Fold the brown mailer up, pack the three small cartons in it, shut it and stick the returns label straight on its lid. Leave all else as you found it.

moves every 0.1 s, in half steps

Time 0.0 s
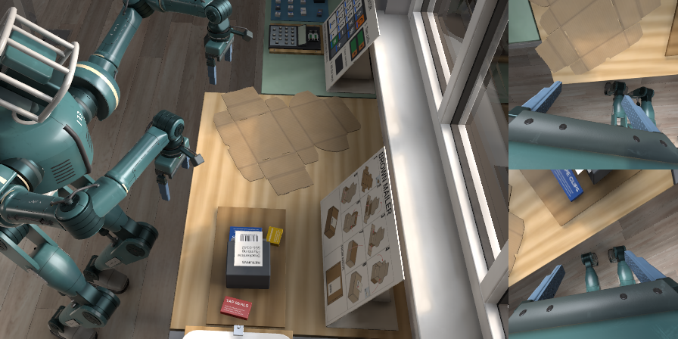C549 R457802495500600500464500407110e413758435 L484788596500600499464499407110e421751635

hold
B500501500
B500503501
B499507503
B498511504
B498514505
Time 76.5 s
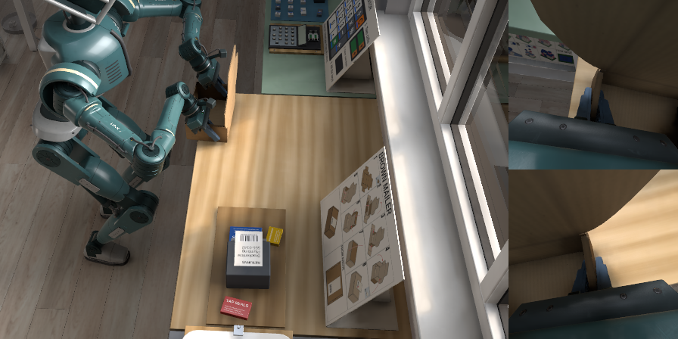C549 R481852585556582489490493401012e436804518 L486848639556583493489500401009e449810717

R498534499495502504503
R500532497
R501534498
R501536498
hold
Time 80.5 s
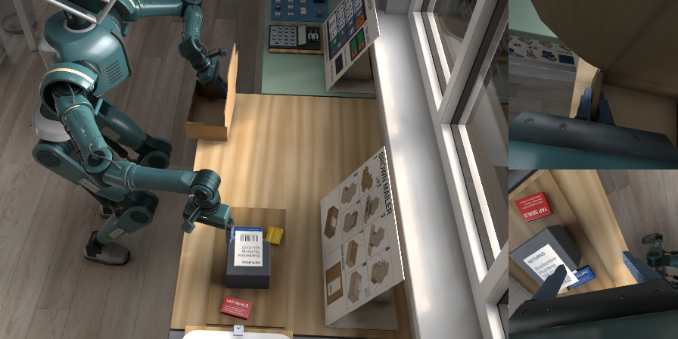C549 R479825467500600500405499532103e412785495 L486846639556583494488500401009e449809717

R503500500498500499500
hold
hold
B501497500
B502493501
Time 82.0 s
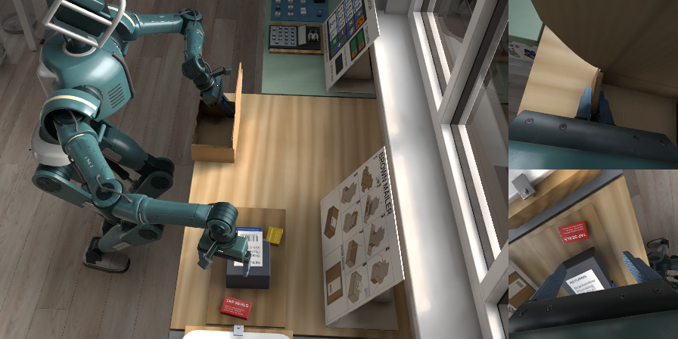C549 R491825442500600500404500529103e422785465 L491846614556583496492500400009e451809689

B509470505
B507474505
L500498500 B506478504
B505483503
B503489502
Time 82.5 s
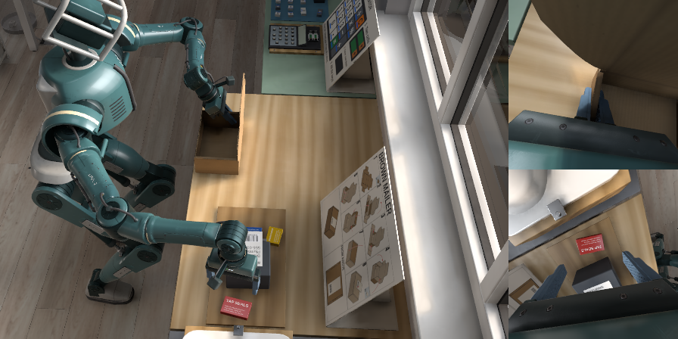C549 R496825429500600500404500527103e427785453 L494846601556583497494500400009e453809677

B501495501
hold
hold
hold
hold
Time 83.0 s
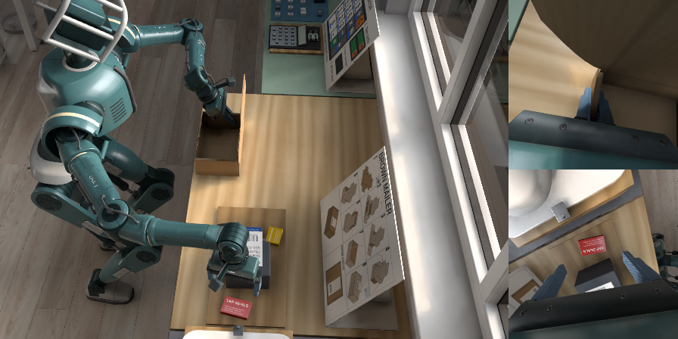C549 R497825428500600500404500527103e428785451 L494846600556583497494500400009e453809675

R500518500 L515500504500500500495
R500538500 L533500510
R500556500 L550500513
R500564500 L561502516
R500556500 L567502518
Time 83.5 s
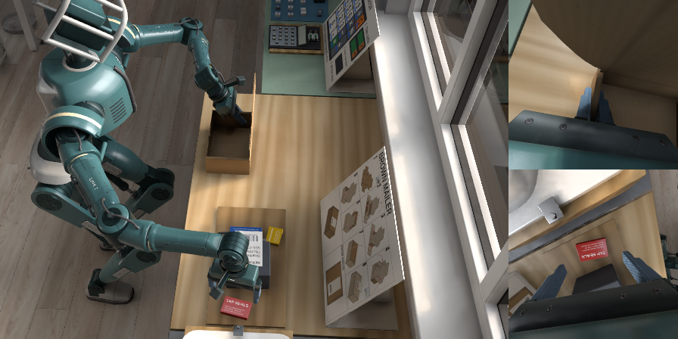C549 R497836428500600500404500527103e426790451 L504846602556583497494500400009e453808676

R501538498 L565500520498498499500
R500516500 L558500517
L546502513
R500500500 L525506507500500500500
L507510500500500500511
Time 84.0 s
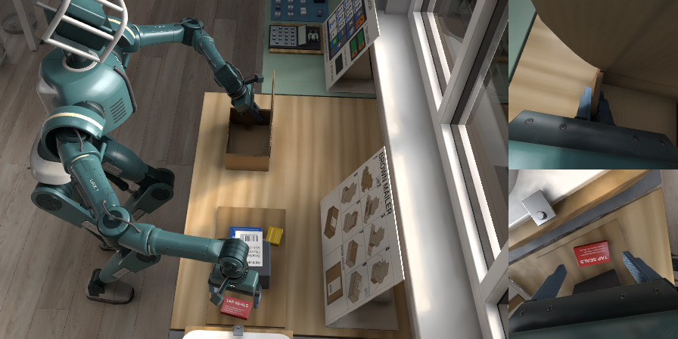C549 R497841428500600500404500527103e426791451 L518847606556583497495500400009e454808675

hold
L500502500500500500522
hold
hold
hold
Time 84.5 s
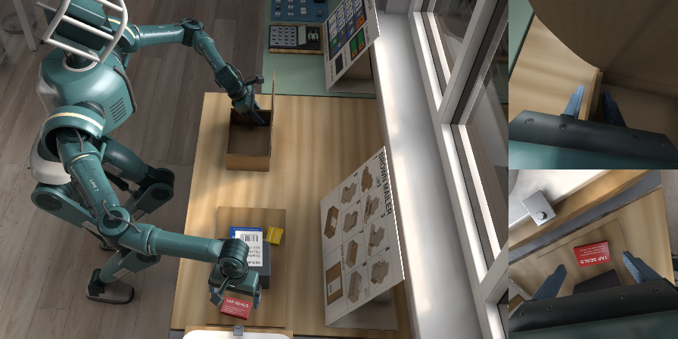C549 R497841428500600500404500527103e426791451 L518848606556583497495500400034e454808675

L497496500e502492501
L489476501e502484504
L480450503e501476508
L472420504e501466511
L463402509e499456517
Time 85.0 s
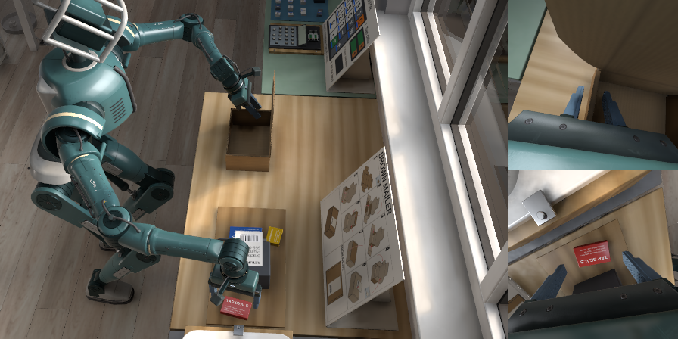C549 R498841428500600500404500527103e426791451 L515840606556583497495500400034e454803677

L456398521
L456402534502502501500
L471408541502522504500
L491416541505544506503
L517434531507564508500
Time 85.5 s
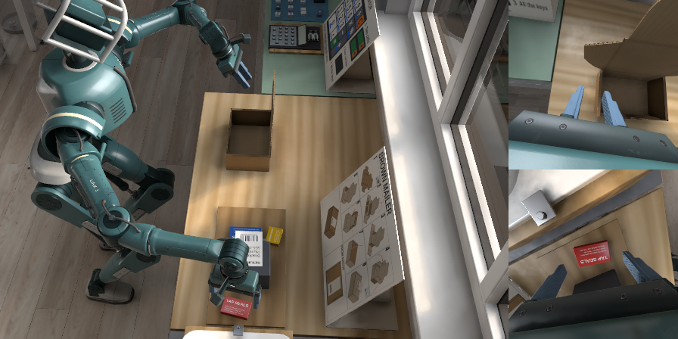C549 R497841428500600500404500527103e426791451 L505812615553584490478502402037e448792686

L535454520508576509503
L544468511508580509500
L547472508510582507500
L547474508510584507500
L545474510510582507504
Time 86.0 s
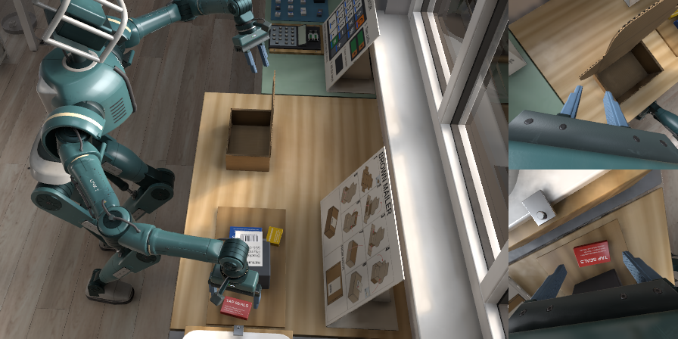C549 R497841428500600500404500527103e426791451 L515803618532589466422504437040e451788683

L541476512510578507500
L540478513510574507500
L534482511508560506500
L524488508505544504500
L514494505504524501500
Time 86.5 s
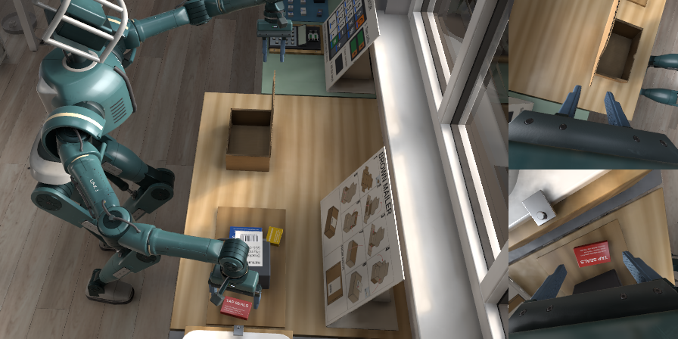C549 R498841427500600500404500527103e426791451 L526796621499592461400500502044e463779664

L505498504
hold
hold
R500512500
R500526500
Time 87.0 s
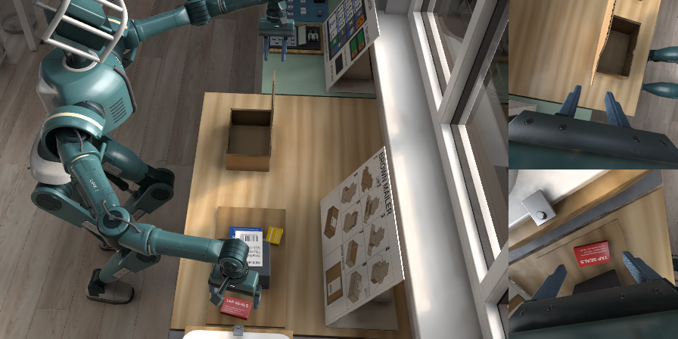C549 R498841428500600500404500527103e426792451 L527796621498593463400500505044e463778663

R500538500
R499544502
R499540502500502500500
R498530499500502500497
R500520500
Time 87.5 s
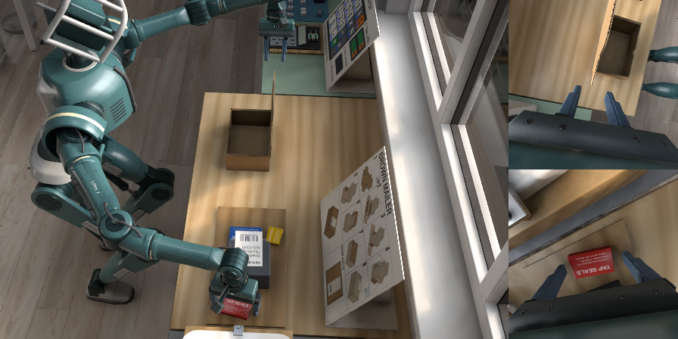C549 R497852428500600500404500527100e426795451 L527796621498593463400500505044e463778663

R500512500500500500497
R500506500
R500502500500500500497
hold
R500500500500500500497
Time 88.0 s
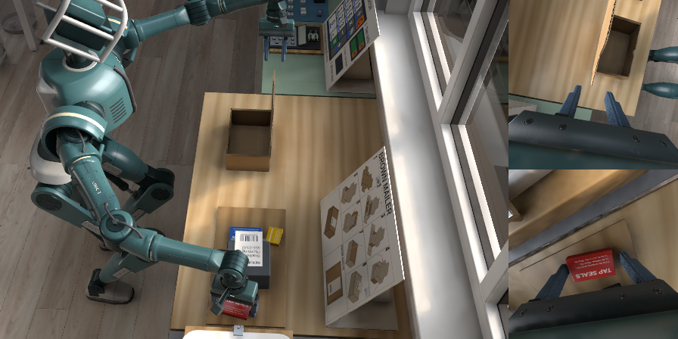C549 R497854428500600500404500527094e426796451 L527796621498593463400500505044e463778663

hold
R500500500500500500497
hold
R500500500500500500497
hold
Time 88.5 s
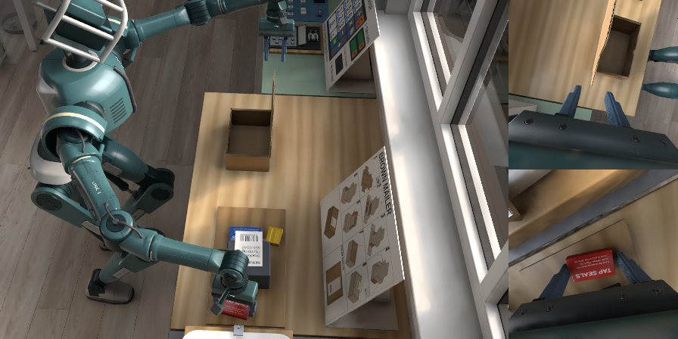C549 R497854428500600500404500527085e426796451 L527796621498593463400500505044e463778663

R500500500500500500497
hold
R500500500500500500497
hold
R500500500500500500497
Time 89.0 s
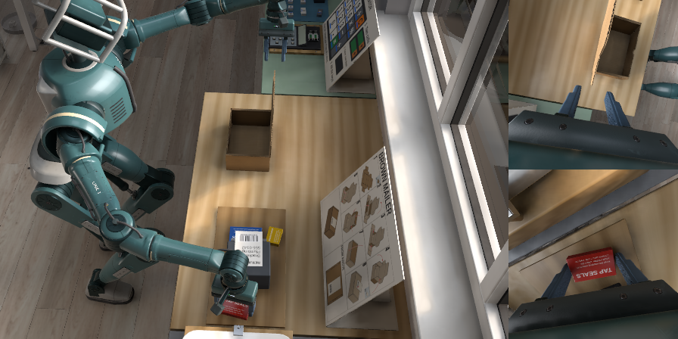C549 R497854428500600500404500527079e426796451 L527796621498593463400500505044e463778663

hold
R501500498500500500497
hold
R500500500500500500497
hold
R500498500500500500497
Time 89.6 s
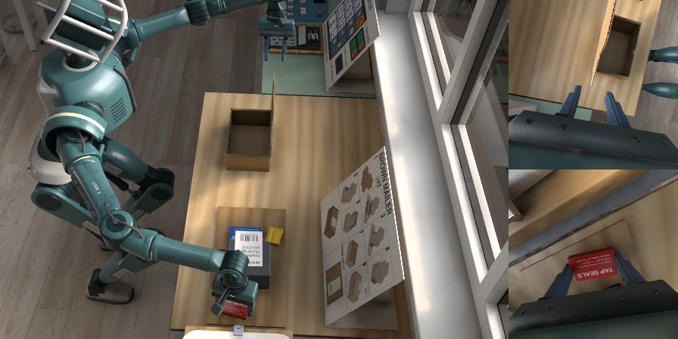C549 R497854428500600500404500527074e426796451 L527796621498593463400500505044e463778663

R500490500
R500478500
R500460500500500500497
R500450500
R500464500
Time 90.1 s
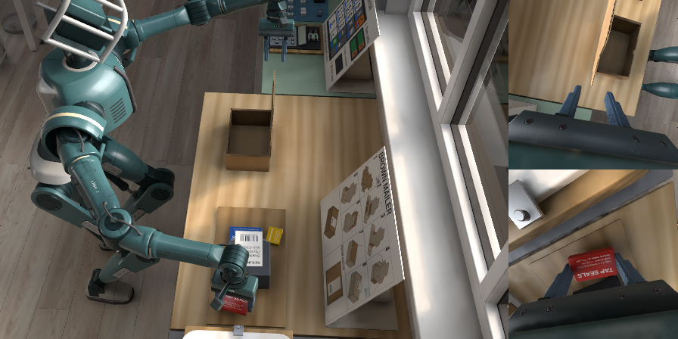C549 R497846428500600500404500527074e426793451 L527796621498593463400500505044e463778663

hold
hold
hold
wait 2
R500460500
R501424508500496500500
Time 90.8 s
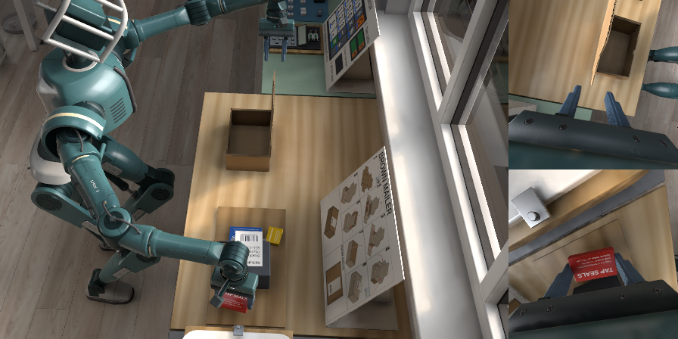C549 R497844428500600500404500527074e426792451 L527796621498593463400500505044e463778663

R500420543500484500500
R499440580500472500500
R499466606500464500500
R500488618500458500500
R500500621502456501500
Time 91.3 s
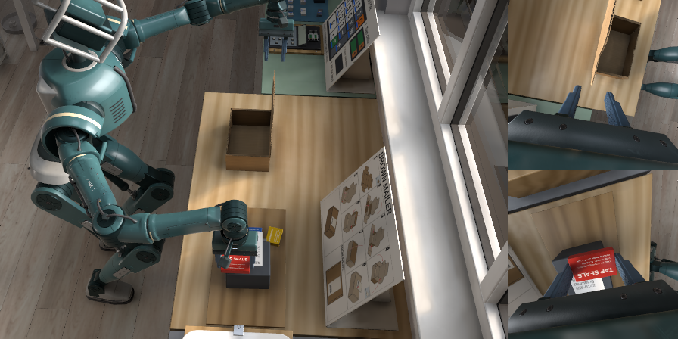C549 R498828449500600499400500501074e424789449 L527796621498593463400500505044e463778663

R500500621502458501500
R500498624502458501500
R500498624502456501500
R500500621502456501500
R500500621503458500500e539498528
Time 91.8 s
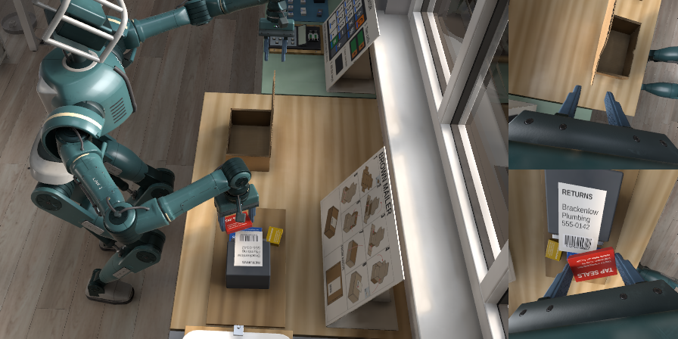C549 R498828482500600500408500461074e431790454 L527796621498593463400500505044e463778663

R498500620501458498500
R500498621500458500500
R500498621502458501500
R501498620502458501500
R502498618500456500500
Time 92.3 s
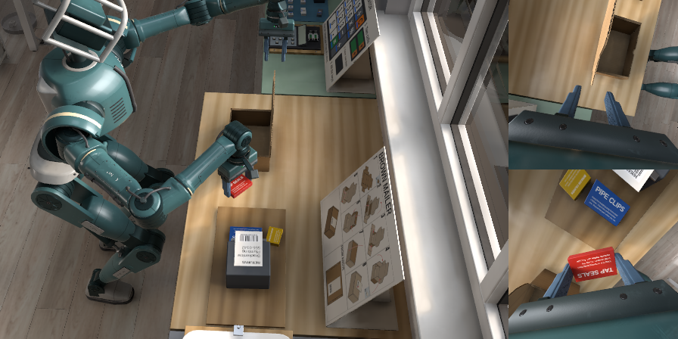C549 R499827515500600500430500428074e445790466 L527796621498593463400500505044e463778663

R506500620500456500500
R510504621501456498500
R514508619501454498500
R518508617502454501500
R518512617502454501500
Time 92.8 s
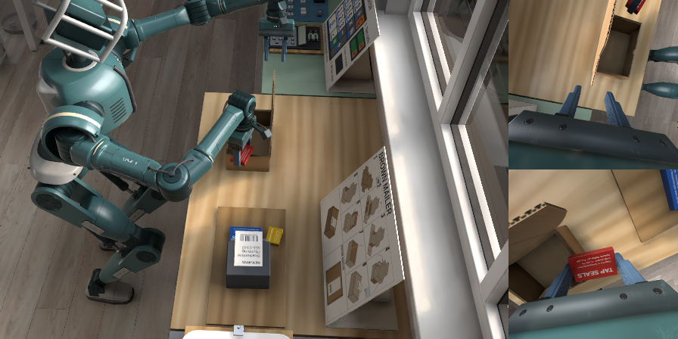C549 R502829548499600500467500406074e459790489 L527796621498593463400500505044e463778663

R519528610501456498500
R516550598501462498500
R512580567501476498500
R508602536501490498500
R505590514
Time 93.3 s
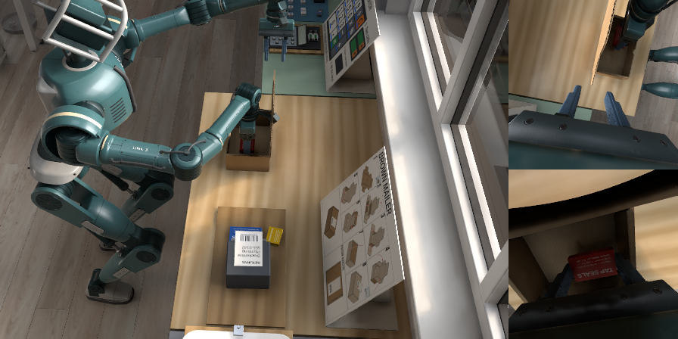C549 R506845569500600500495500400074e464796508 L527796621498593463400500505044e463778663

R502560504
R502536501
R500522500500500500513
hold
hold
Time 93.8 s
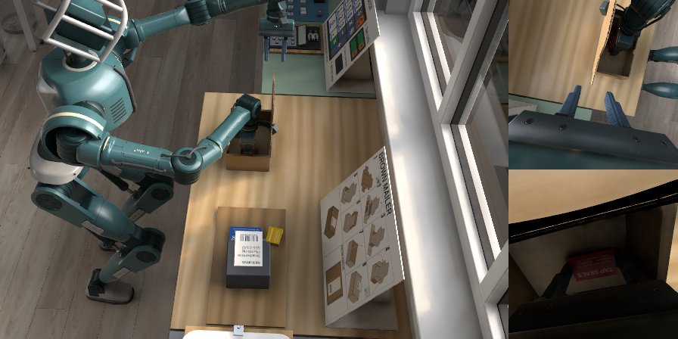C549 R506855570500600500495500400084e463800509 L527796621498593463400500505044e463778663

hold
hold
hold
R500486500
R501466498
R501440496
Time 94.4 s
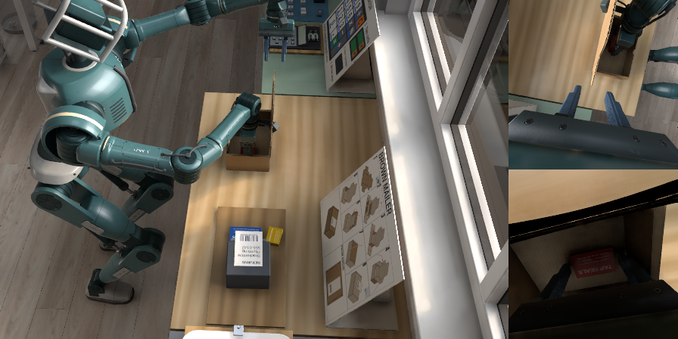C549 R507852570500600500495500400087e463799509 L527796621498593463400500505044e463778663

R496420489500500500497
R493410470
R490412447500502500497
R487438419500504500500
R483468398499504502496
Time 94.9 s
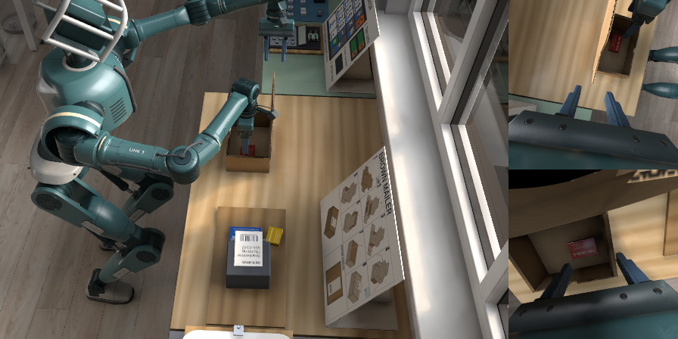C549 R504830559501600500493500400081e462789498 L527796621498593463400500505044e463778663

R483486388499504502500
R485490385500506500500
R496494384500506500500
R511496385499506502500
R531500390499508502500
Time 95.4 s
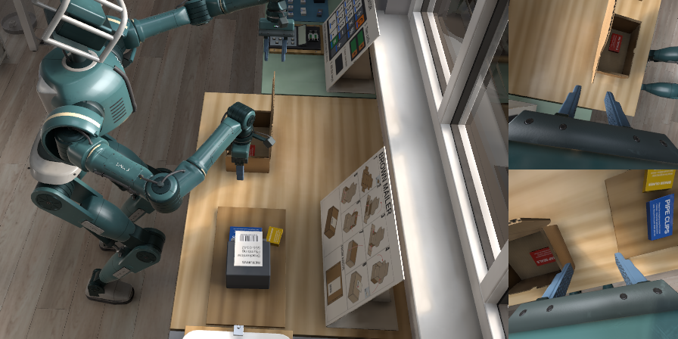C549 R502827528500600500488500401077e452789474 L527796621498593463400500505044e463778663

R549502397499510502497
R558504401499510502500
R561504401500508500500
R561504401498508499500
R560510402498508499500
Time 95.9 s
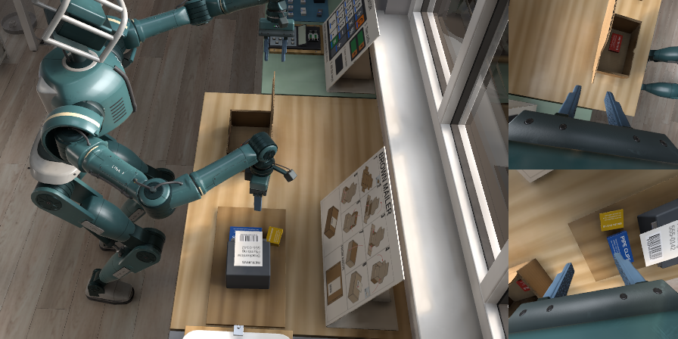C549 R516828500499600501480501402074e449787471 L527796621498593463400500505044e463778663

R555534416498508499500
R543556435498506499500
R525560464498504499500
R509550489
R502528501
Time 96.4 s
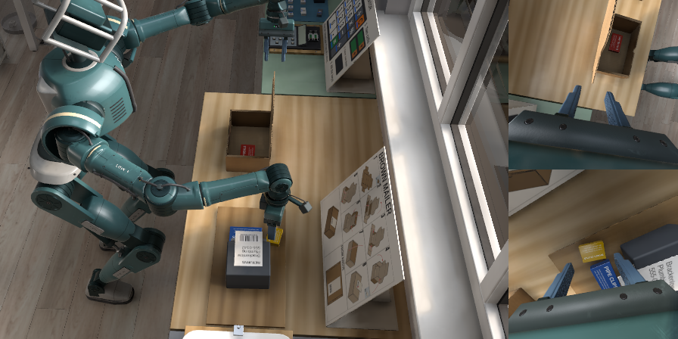C549 R525840485500600500475500403074e451791474 L527796621498593463400500505044e463778663

hold
R502502501
hold
R500502500
R500512500
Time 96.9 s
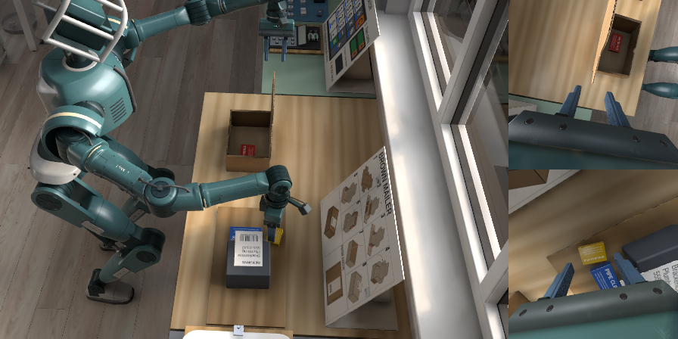C549 R525841485500600500475500403074e451791474 L527796621498593463400500505044e463778663

R500524500
R500536500
R500544500
R500540500
R500530500
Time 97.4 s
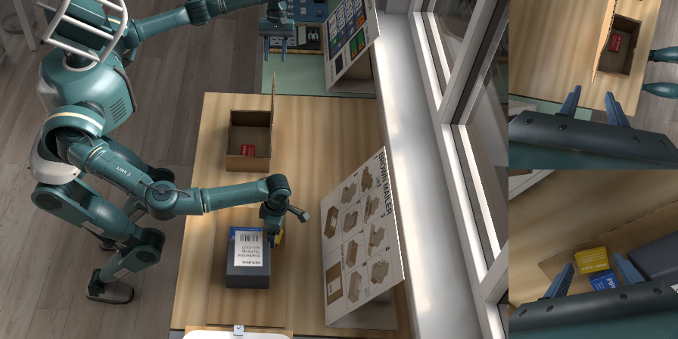C549 R525851485500600500475500403074e451795475 L527796621498593463400500505044e463778663

R500520503
R500512503
R500504500
hold
R500500500500500500497
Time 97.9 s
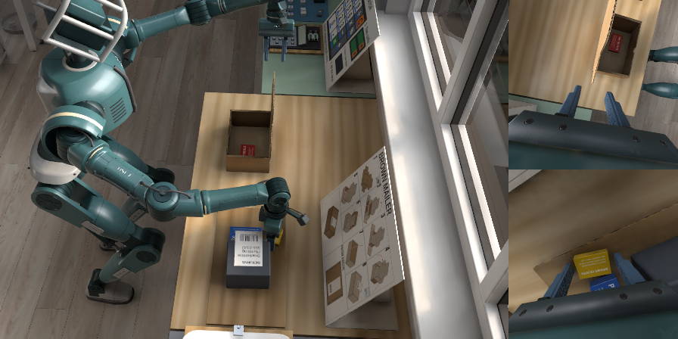C549 R525854485500600500475500403074e451797475 L527796621498593463400500505044e463778663

hold
R500500500500500500497
R500500500500500500497
R500500500500500500497
R500500500500500500497
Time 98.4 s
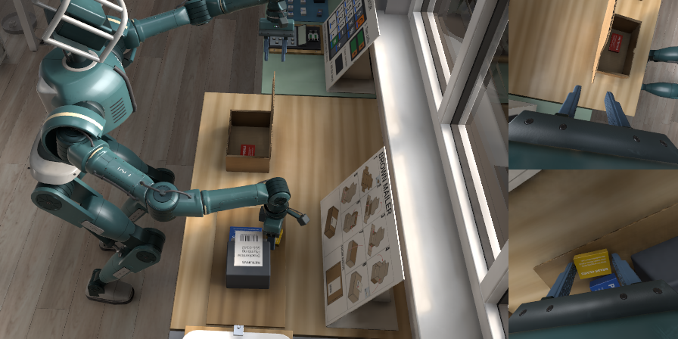C549 R525854485500600500475500403067e451797475 L527796621498593463400500505044e463778663

R500500500500500500497
R500500500500500500497
R500500500500500500497
R500500500500500500497
R500500500500500500497
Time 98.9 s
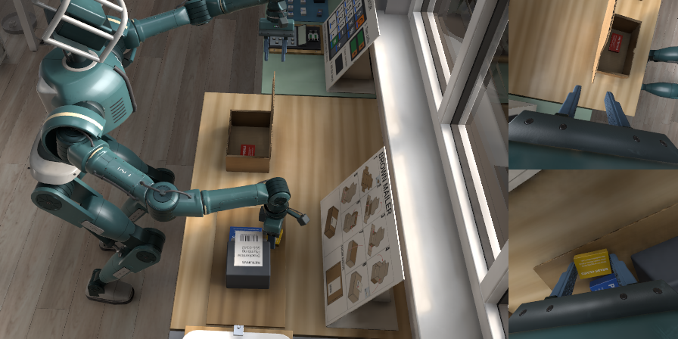C549 R525854485500600500475500403059e451797475 L527796621498593463400500505044e463778663

R500500500500500500497
R500500500500500500497
R500500500500500500497
hold
R500500500500500500497
R500498500
R500490500
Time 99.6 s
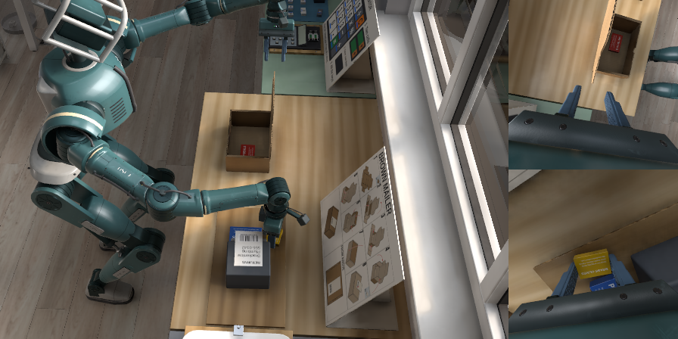C549 R525854485500600500475500403055e451797475 L527796621498593463400500505044e463778663

R500478500
R500460500
R500450500
R500466500
R500488500
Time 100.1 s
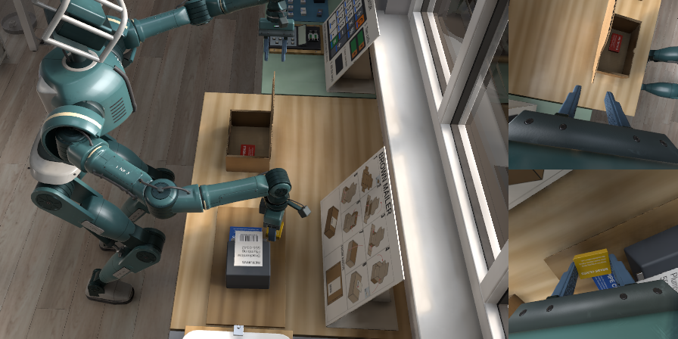C549 R525845485500600500475500403055e451793474 L527796621498593463400500505044e463778663

hold
hold
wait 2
R500458500
R494420508500498500500
R474416540500496500500
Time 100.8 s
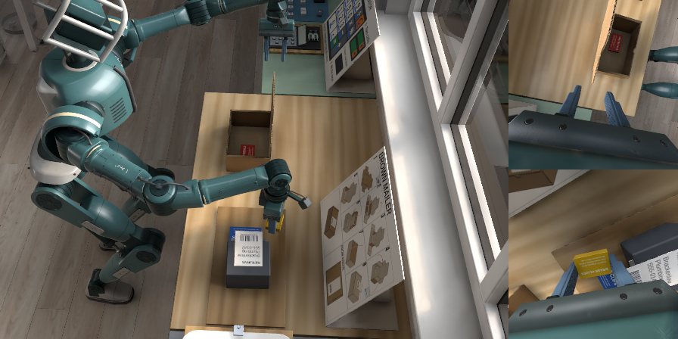C549 R524834487500600500476500403055e451789474 L527796621498593463400500505044e463778663

R453442575500494500500
R440468595500492500500
R433486603500490500500
R430496607502490501500
R431496609502490501500
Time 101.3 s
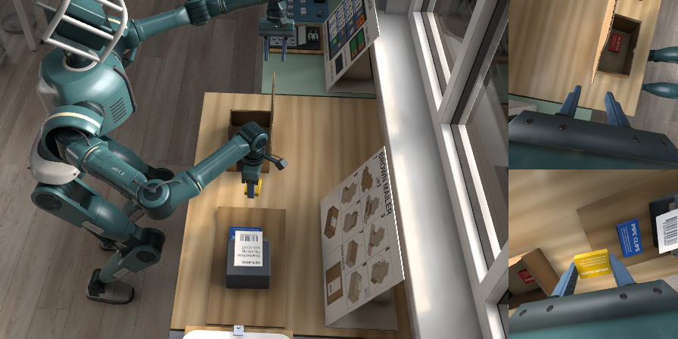C549 R510828511501600500483500401055e448788470 L527796621498593463400500505044e463778663

R442498614502490501500
R456502620502492501500
R479504625500494503500
R498506627500494503500
R510506629
